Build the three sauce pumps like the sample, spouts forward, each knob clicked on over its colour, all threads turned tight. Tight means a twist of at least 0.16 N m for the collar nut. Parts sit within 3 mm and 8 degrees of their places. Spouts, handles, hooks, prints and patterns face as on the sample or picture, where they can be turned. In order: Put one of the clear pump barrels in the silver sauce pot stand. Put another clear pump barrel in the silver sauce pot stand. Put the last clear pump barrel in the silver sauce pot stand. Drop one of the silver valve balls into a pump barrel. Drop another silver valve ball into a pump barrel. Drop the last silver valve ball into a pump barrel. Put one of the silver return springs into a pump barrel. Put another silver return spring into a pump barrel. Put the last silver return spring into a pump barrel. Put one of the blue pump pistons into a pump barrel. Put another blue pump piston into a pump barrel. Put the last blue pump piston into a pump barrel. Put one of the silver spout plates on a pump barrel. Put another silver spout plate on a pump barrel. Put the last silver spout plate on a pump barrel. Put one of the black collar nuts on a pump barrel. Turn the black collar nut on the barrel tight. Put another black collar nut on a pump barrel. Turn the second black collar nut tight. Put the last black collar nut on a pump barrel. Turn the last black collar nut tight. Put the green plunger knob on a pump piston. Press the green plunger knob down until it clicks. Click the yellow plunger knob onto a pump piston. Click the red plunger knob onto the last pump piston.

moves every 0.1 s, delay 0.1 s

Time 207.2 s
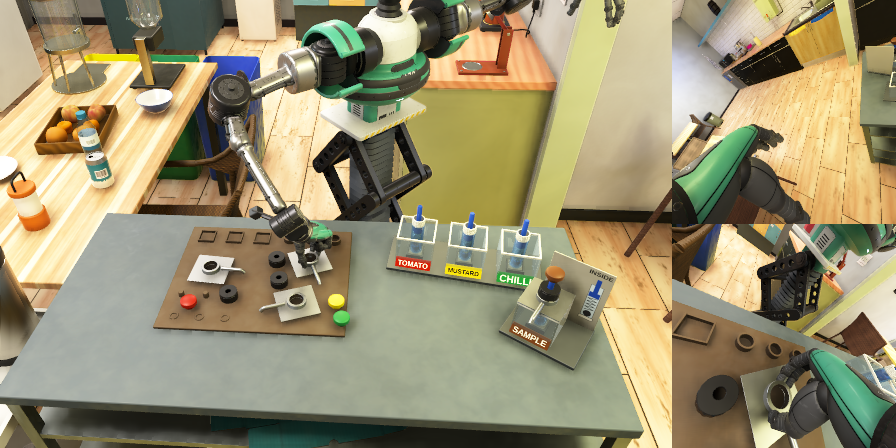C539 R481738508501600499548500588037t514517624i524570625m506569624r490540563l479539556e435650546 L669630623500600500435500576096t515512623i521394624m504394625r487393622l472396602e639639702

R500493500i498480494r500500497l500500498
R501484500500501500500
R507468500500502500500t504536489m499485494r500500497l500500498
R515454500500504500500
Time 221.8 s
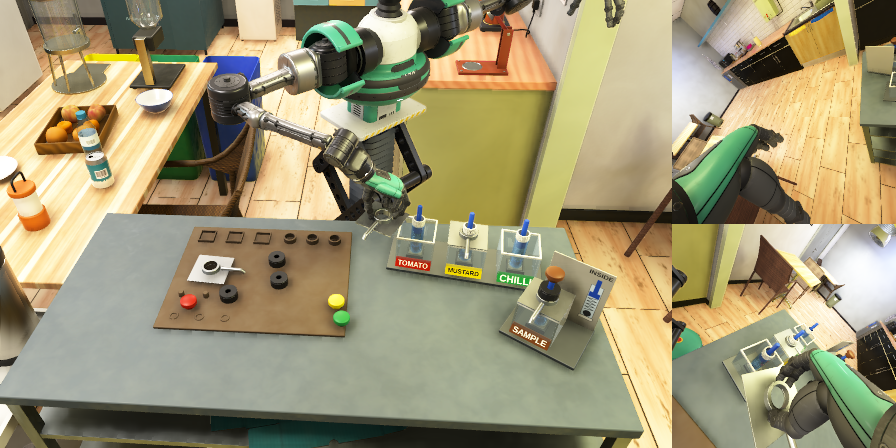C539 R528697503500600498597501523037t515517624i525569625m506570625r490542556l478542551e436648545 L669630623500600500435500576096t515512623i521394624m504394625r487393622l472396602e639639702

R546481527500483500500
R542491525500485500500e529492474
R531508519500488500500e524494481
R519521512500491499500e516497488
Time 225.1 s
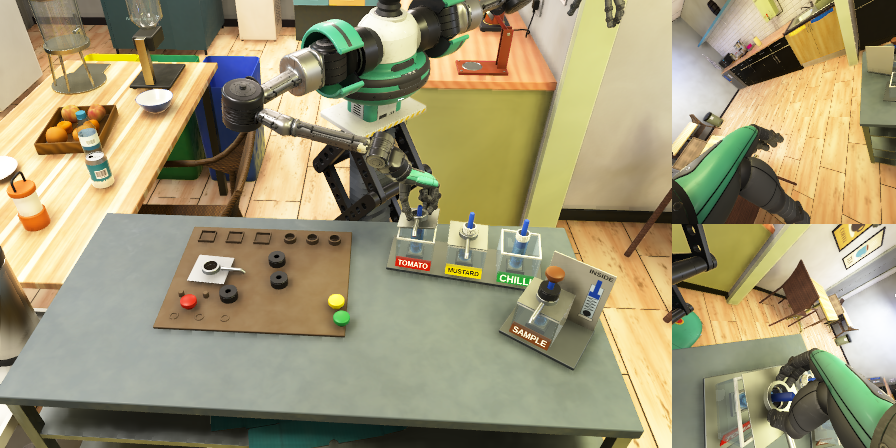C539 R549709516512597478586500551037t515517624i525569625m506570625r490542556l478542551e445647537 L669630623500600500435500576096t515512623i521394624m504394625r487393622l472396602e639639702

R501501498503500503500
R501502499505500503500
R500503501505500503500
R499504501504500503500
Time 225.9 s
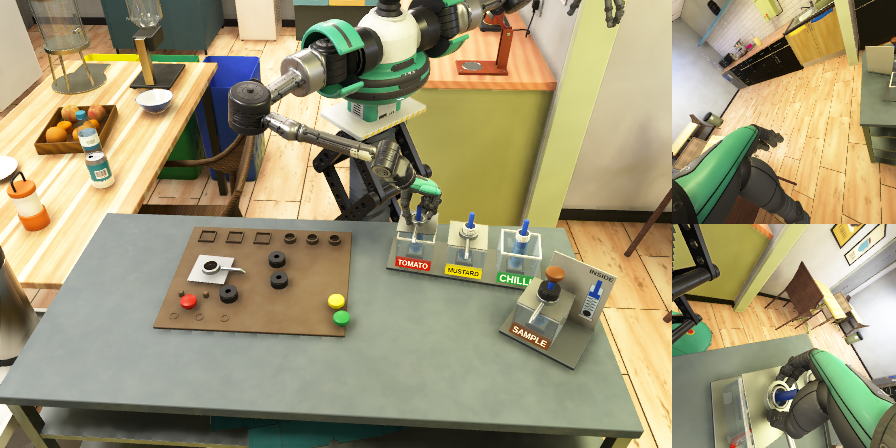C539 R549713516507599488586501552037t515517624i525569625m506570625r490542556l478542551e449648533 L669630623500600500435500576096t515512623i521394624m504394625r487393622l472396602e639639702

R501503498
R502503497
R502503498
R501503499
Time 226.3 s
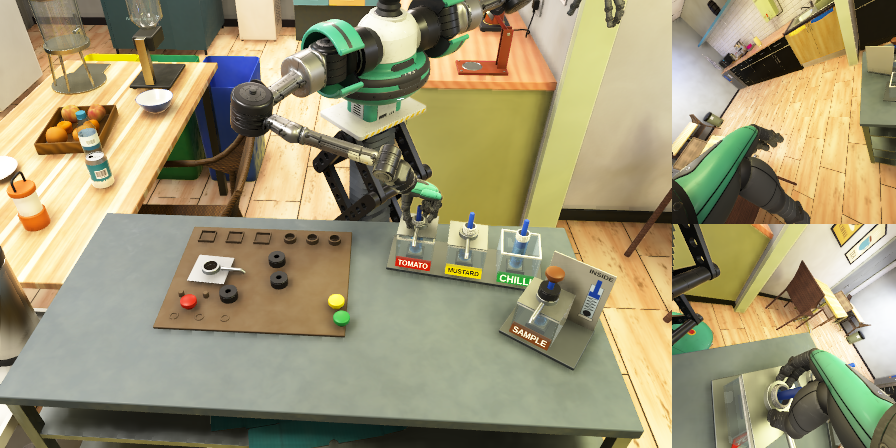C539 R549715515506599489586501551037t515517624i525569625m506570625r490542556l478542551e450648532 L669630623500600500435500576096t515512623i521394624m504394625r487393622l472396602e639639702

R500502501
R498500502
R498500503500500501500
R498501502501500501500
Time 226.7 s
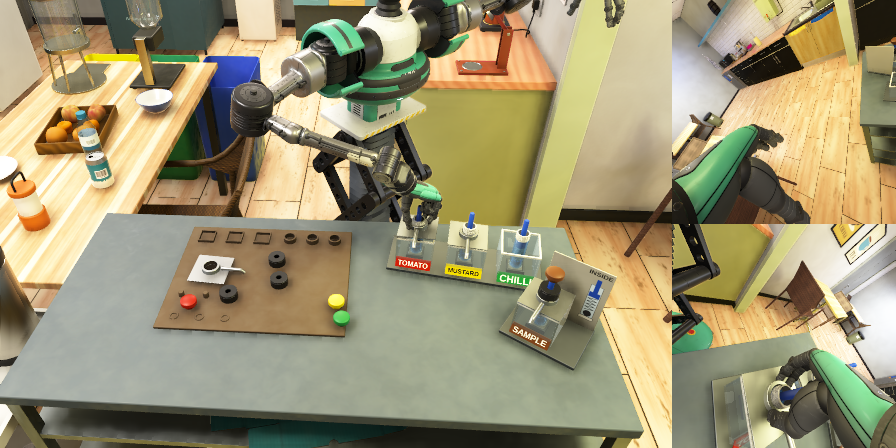C539 R549716516506599489586501552037t516517624i525569625m506570625r490542556l478542551e450648532 L669630623500600500435500576096t515512623i521394624m504394625r487393622l472396602e639639702

R500501501502500502500
R501501500504500503500
R501501499504500503500
R501501499503500502500
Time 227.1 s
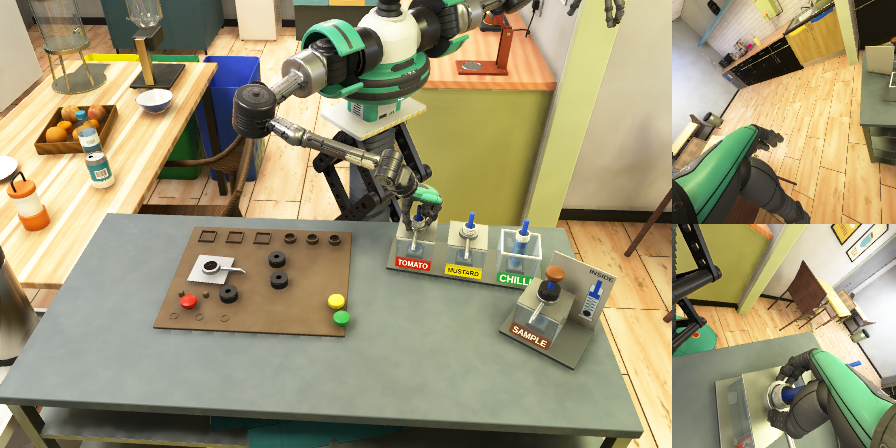C539 R549717516503600493586501552037t515517624i525569625m506570625r490542556l478542551e452648531 L669630623500600500435500576096t515512623i521394624m504394625r487393622l472396602e639639702

hold
R500501500501500501500
hold
R500501500
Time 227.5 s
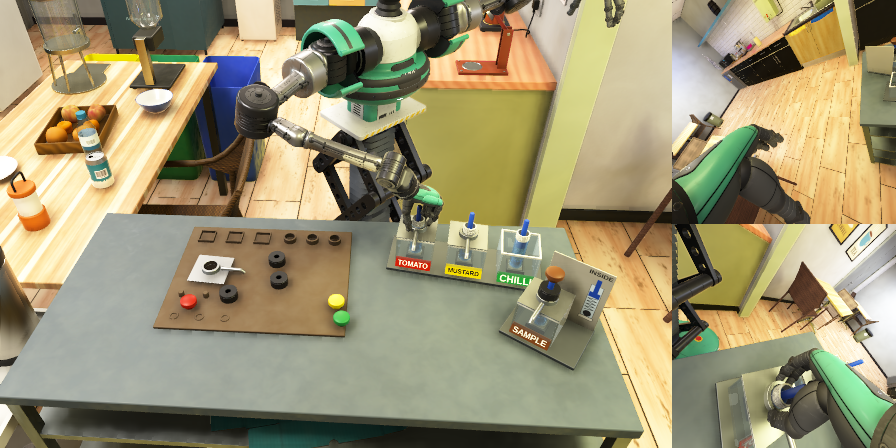C539 R549717516502600496586501552037t515517624i525569625m506570625r490542556l478542551e453648530 L669630623500600500435500576096t515512623i521394624m504394625r487393622l472396602e639639702

hold
hold
R500503500t503524495i497487497m500489496r500501500
Rt501506499i499497499m500497499r500501500
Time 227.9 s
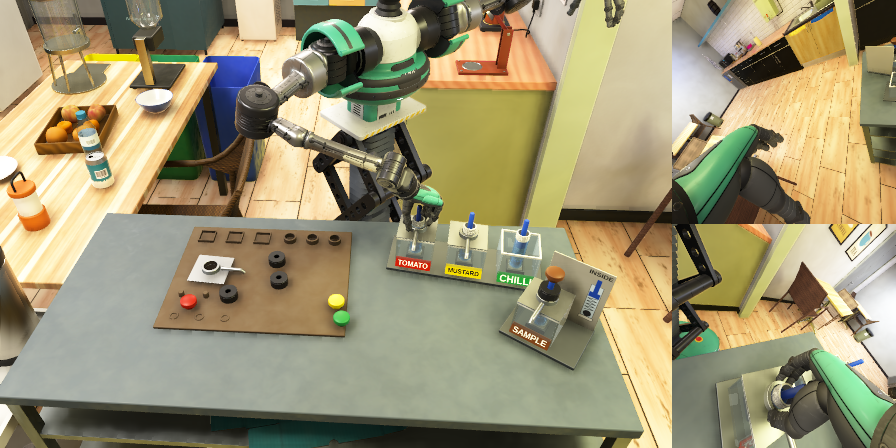C539 R549717516501600496586501552037t515517624i525569625m506570625r490542556l478542551e453648530 L669630623500600500435500576096t515512623i521394624m504394625r487393622l472396602e639639702

Rt500499500i500501500m500501500r500499500
Rt500499500i501502500m500502500r500499500
R500502499t500499500i500503500m500502500
R499500499t500499500i500504500m500503500
R499494500t500496499i500510500m500507500r500499502l500499501e499495500
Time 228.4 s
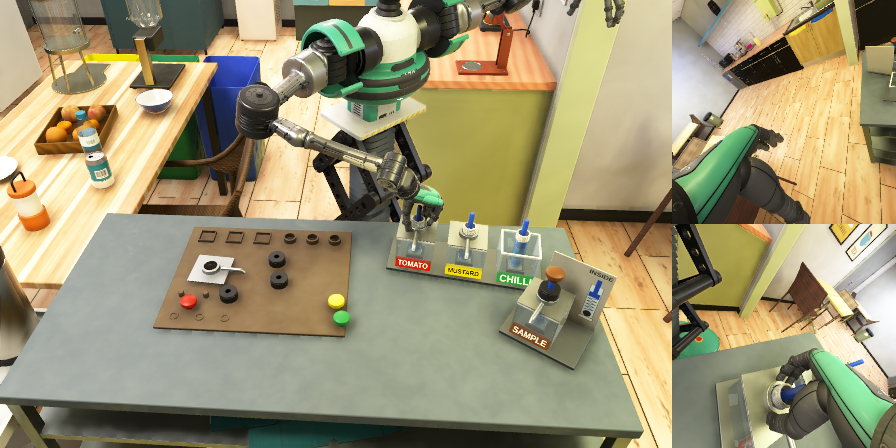C539 R549717516501600496586501552042t515514624i525570625m506572625r490541556l478542551e454649530 L669630624500600500435500576096t515512623i521394624m504394625r487393622l472396602e639639702

R499484500t500492500i499516500m500512500r500499504l501497503
R497468499t500491500i499516500m500514500r500499507l501498505
R491457499500499500500t500495500i499509500l500499503
R478453498500497500500l500500502
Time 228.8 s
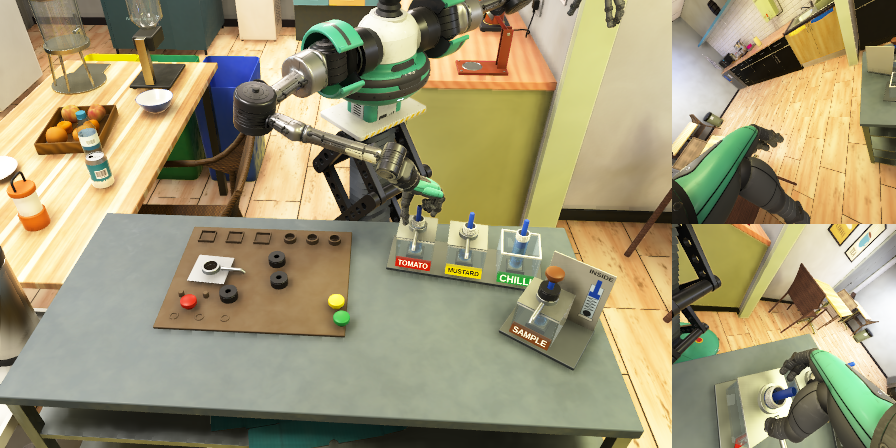C539 R548709515501600495586501552066t515506624i524588625m506585625r490540561l479539555e452647531 L669630623500600500435500576096t515512623i521394624m504394625r487393622l472396602e639639702

R463456496501497500500r500500502l500500503
R450469494501497500500i500499500r500500502
R442483493501496500500r500500502l500500503
R438497493501496501500r500500502
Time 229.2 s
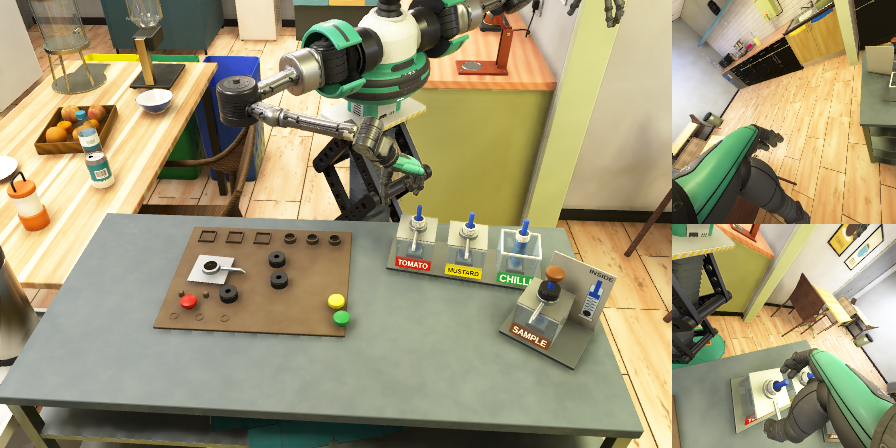C539 R532694514502600496583501555068t515505624i524588625m506588625r490540565l478539558e442646539 L669630623500600500435500576096t515512623i521394624m504394625r487393622l472396602e639639702

R437505493501496501500
R437512493501496501500e478510531 Le501500500
R438516493501496501500
R439519493501496501500
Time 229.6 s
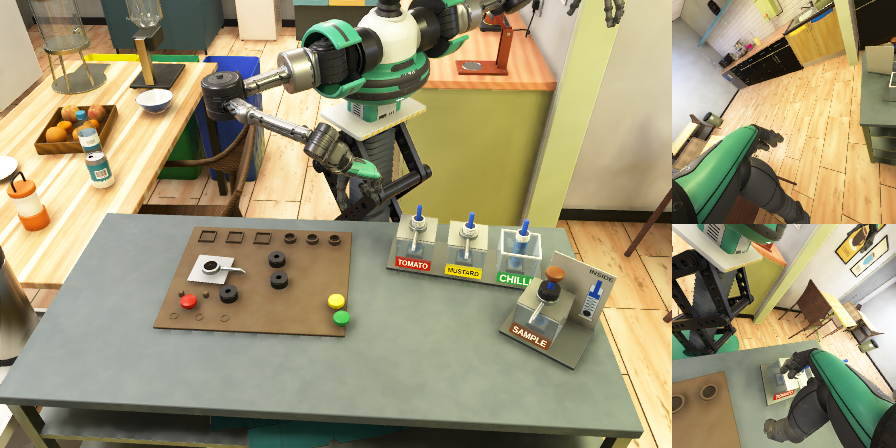C539 R507696511502600497580500560068t515505624i524588625m506588625r490540566l478539559e431649552 L669630623500600499435500576096t515512623i521394624m504394625r487393622l472396602e639639702

R439521493501497501500
R439523493500497501500
R440524493500496501500e494504515
R440525493500496501500e496504510
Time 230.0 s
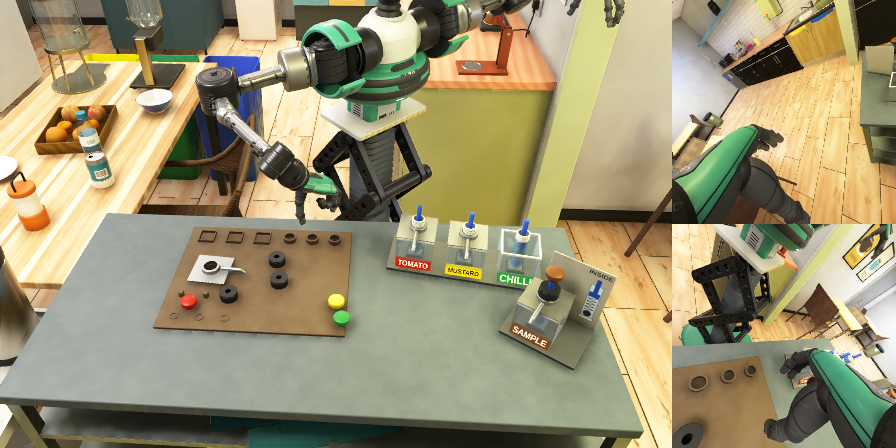C539 R483704508502600497577500563068t515505624i524588625m506588625r490540566l478539559e426651562 L669630623500600500435500576096t515512623i521394624m504394625r487393622l472396602e639639702

R441525493501496501500e498503506
R441525494501496501500
R441524493500496501500
R441525493500497501500
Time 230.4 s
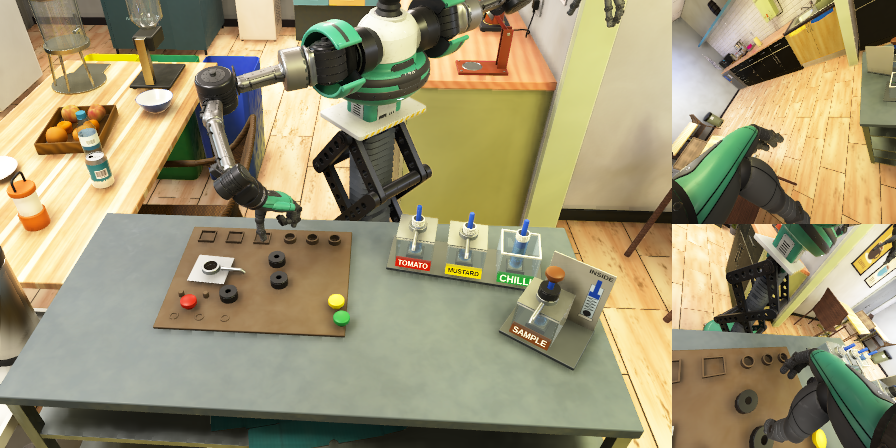C539 R459714505502600499574499568068t515505624i524588625m506588625r490540566l478539559e425652565 L669630623500600499435500576096t515512623i521394624m504394625r487393622l472396602e639639702

R441525494500497501500
R441525494500496501500
R442524493500496501500
R447522493
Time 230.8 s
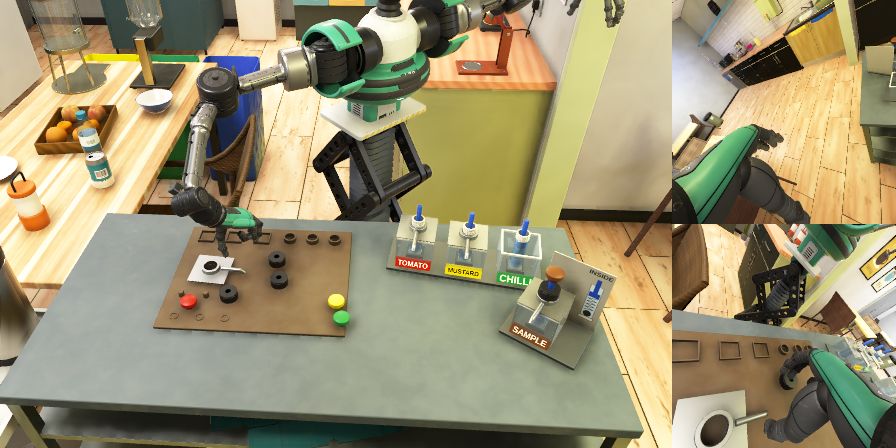C539 R435724503503600499570499571068t515505624i524588625m506588625r490540566l478539559e426652562 L669630623500600499435500576096t515512623i521394624m504394625r487393622l472396602e639639702

R455520494500498502500
R470516496
R484512497
R494507498499500501500
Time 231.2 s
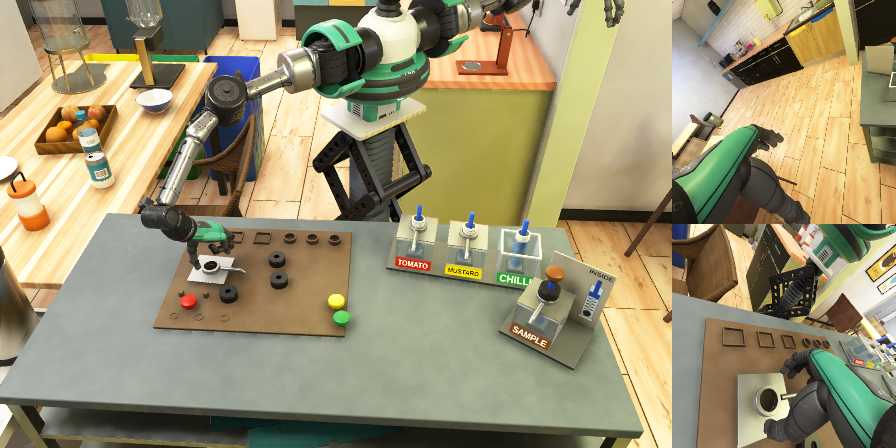C539 R420732501502600500569499572068t515505624i524588625m506588625r490540566l478539559e432652551 L669630623500600500435500576096t515512623i521394624m504394625r487393622l472396602e639639702

R497503499
R499501500
hold
hold
hold
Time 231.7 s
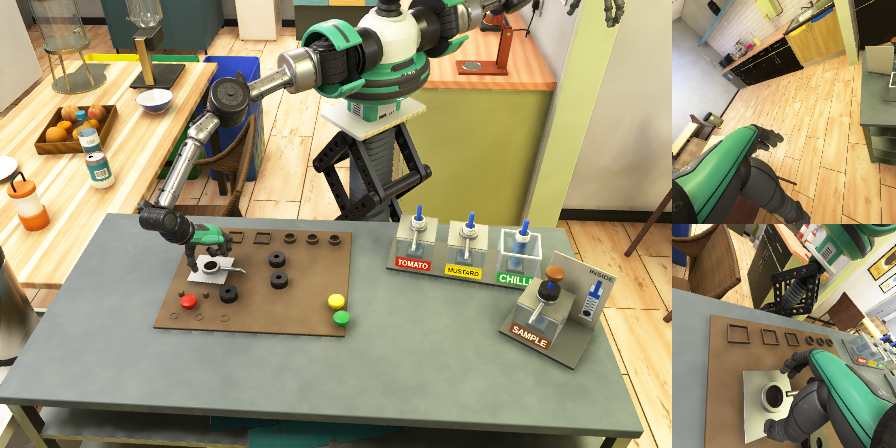C539 R419733501501600499569500572068t515505624i524588625m506588625r490540566l478539559e434652549 L669630623500600500435500576096t515512623i521394624m504394625r487393622l472396602e639639702

R500500500
R500501500t500505500i500496500m501497500
R500504500t500507500i500494500m501495500
R500507500500500501500
R500509500t500505500i500495500m500495500
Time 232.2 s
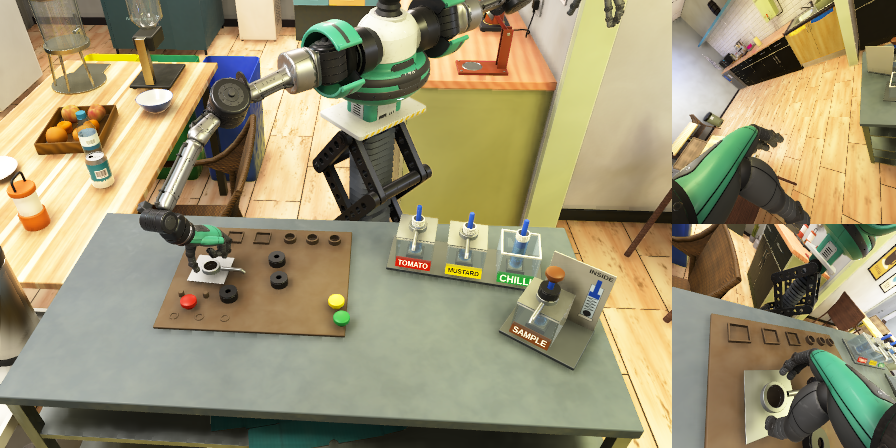C539 R419735501501600499569500572059t515510624i524583625m507585625r490540566l478539559e434652548 L669630623500600500435500576096t515512623i521394624m504394625r487393622l472396602e639639702

R500509500t500505500i500495500m500495500
R500507500i500495500m500495500
R500504500t500504500i500495500m500495500
Rt500503500i500495500m500495500
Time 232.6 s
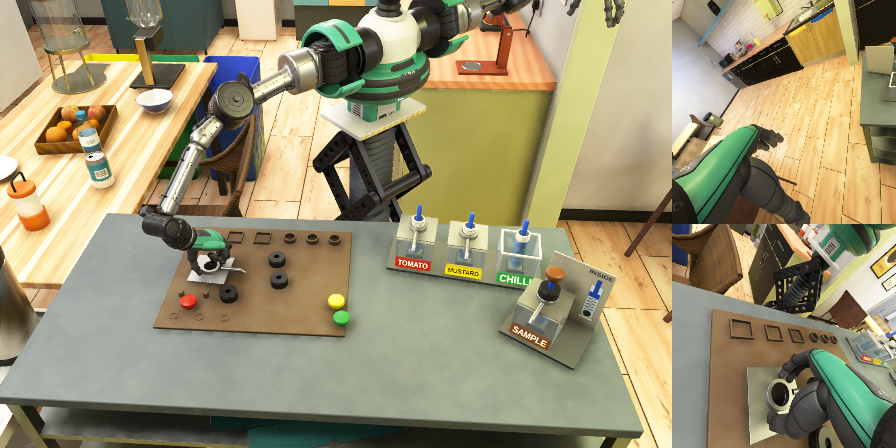C539 R419738500501600499569500572048t515515624i524577625m507579625r490540566l478539559e436652546 L669630623500600500435500576096t515512623i521394624m504394625r487393622l472396602e639639702

Rt500504500i500496500m500495500
Ri500496500m500495500
Rt500499500i500501500m500495500
Rt500505500i500498500m500498500
Rt501519496i499492498m499492497r500500498l501500498
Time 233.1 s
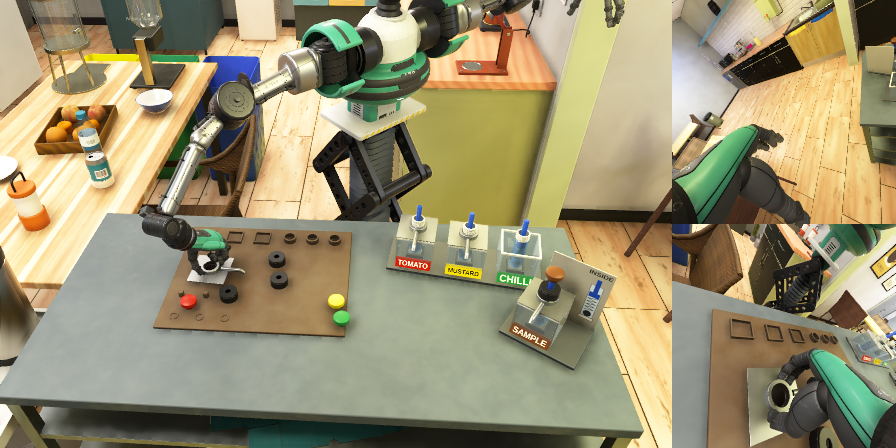C539 R419738501501600499569500572042t515517624i524574625m507573626r490540566l478539559e436652545 L669630623500600500435500576096t515512623i521394624m504394625r487393622l472396602e639639702

R500501500t502532491i499485496m499487495r500500497
Rt503534489i498484496m499485494l501501497
Rt503534489i498483496m500484494r500500497
R500499500m500484495r500500497l501500498
R501495500r500500497l500500498
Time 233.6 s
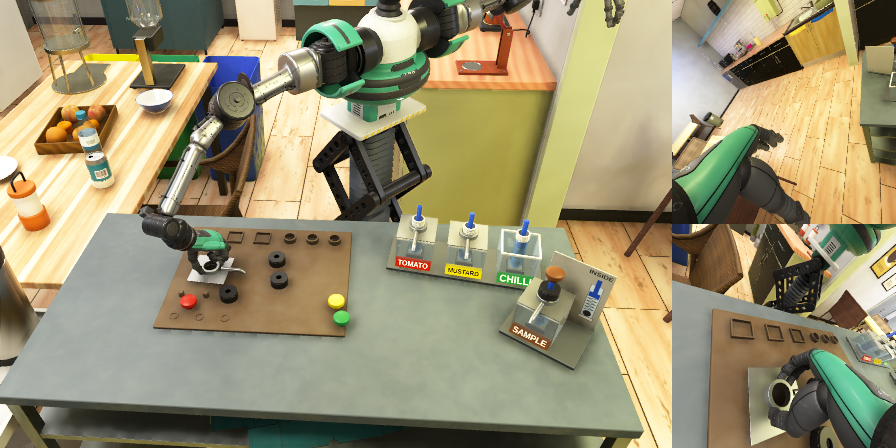C539 R419738501501600499569500572037t515520624i523572625m506573625r490540563l479540556e436652545 L669630623500600500435500576096t515512623i521394624m504394625r487393622l472396602e639639702

R503489500r500500497l500500498
R511477498500502499500
R521467494500505499500m499483494r500501497l500501498
R536462491500509500500
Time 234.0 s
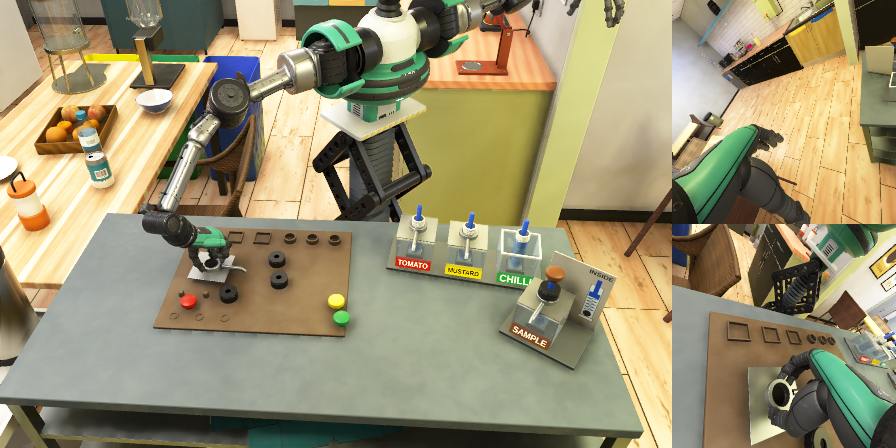C539 R420734500501600499570500572037t515520624i524572625m506573625r490540559l479540554e433652550 L669630623500600500435500576096t515512623i521394624m504394625r487393622l472396602e639639702

R547465489500512500500
R555470487500514500500r499501499l500501498
R557475487500515499500
R559478489500516499500
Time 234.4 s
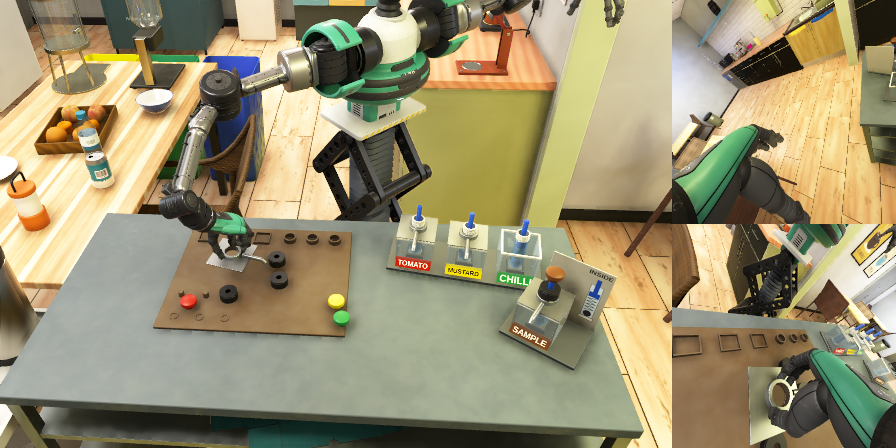C539 R437721496500600499580501561037t515520624i523572625m506573625r490541557l478541552e428651557 L669630623500600500435500576096t515512623i521394624m504394625r487393622l472396602e639639702

R559480490500516499500t502533490r500501499
R560481491500516499500
R561483491500516499500
R561484492500516499500
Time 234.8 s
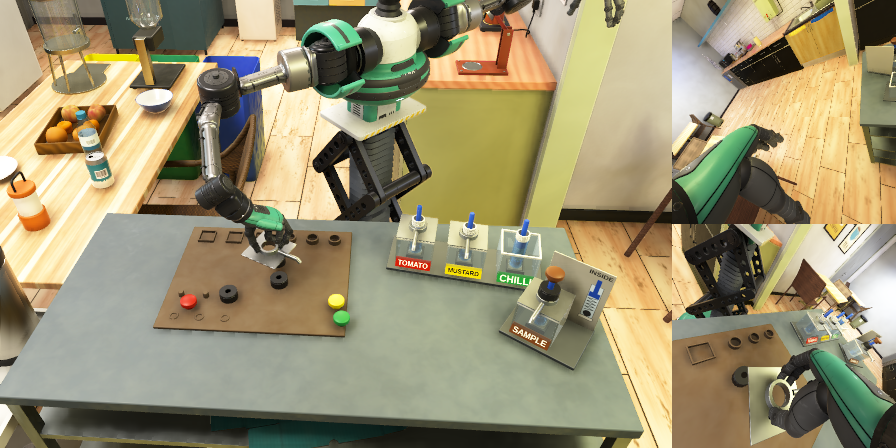C539 R461713492499600499591501542037t515520624i523572625m506573625r490542556l478542551e427651559 L669630623500600500435500576096t515512623i521394624m504394625r487393622l472396602e639639702

R561485493500516499500
R562485494500516499500
R562485495500516499500
R562486496500516499500
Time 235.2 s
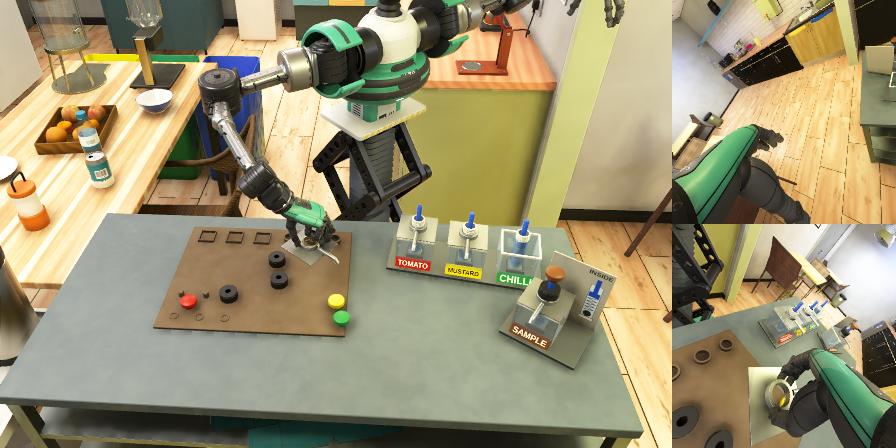C539 R485707489499600499598501521037t515520624i523572625m506573625r490542556l478542551e429650556 L669630623500600500435500576096t515512623i521394624m504394625r487393622l472396602e639639702

R562487497500516499500
R562488498500516499500
R562488499500516499500
R562488501500515499500
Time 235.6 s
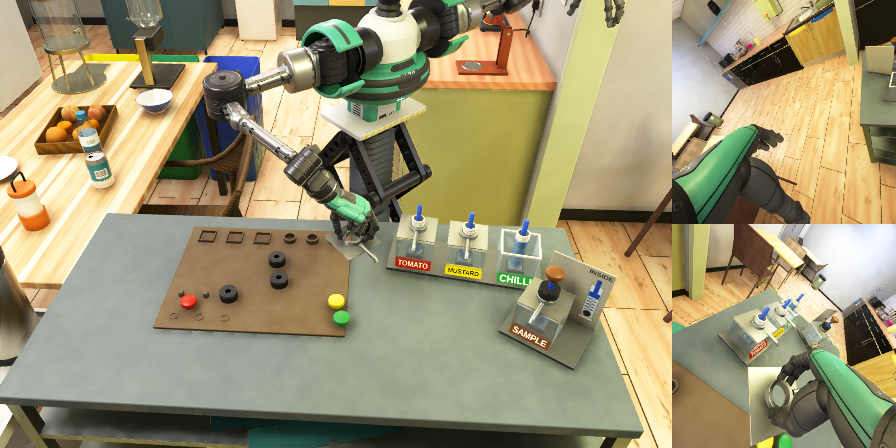C539 R510702488499600500600501499037t515520624i523572625m506573625r490542556l478542551e433648549 L669630623500600500435500576096t515512623i521394624m504394625r487393622l472396602e639639702

R563488502499515499500
R563488502499516500500
R562489503500516500500
R562489505500516499500e534493471
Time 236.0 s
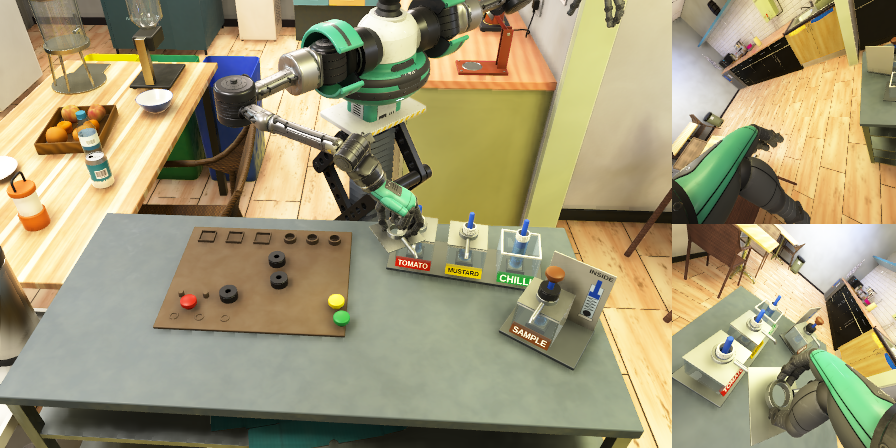C539 R535698488499600500597501477037t515520624i523572625m506573625r490542556l478542551e442646539 L669630623500600500435500576096t515512623i521394624m504394625r487393622l472396602e639639702

R562490506499516499500e539490472
R562490506499516500500
R561492507500516500500
R562491508500516500500
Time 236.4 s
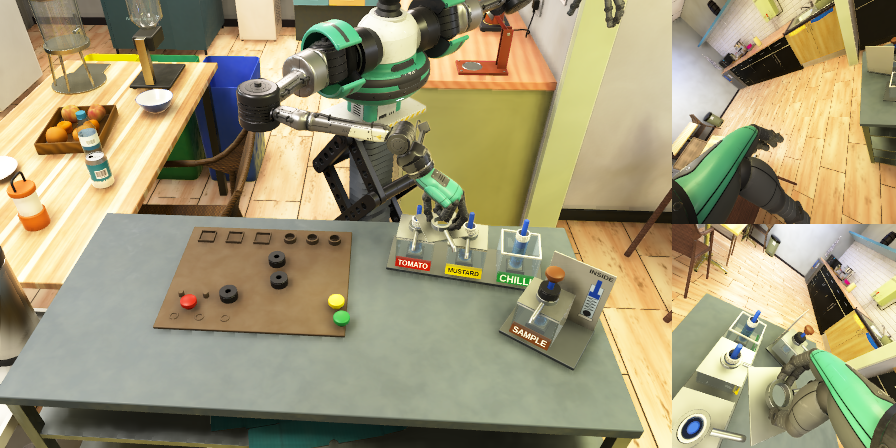C539 R560694491499600501590501456037t515520624i523572625m506573625r490542556l478542551e458643528 L669630623500600500435500576096t515512623i521394624m504394625r487393622l472396602e639639702

R562492509499516500500
R562494511499516500500e563489486
R561497512499515500500e565490492
R559500512499513500500e565494497
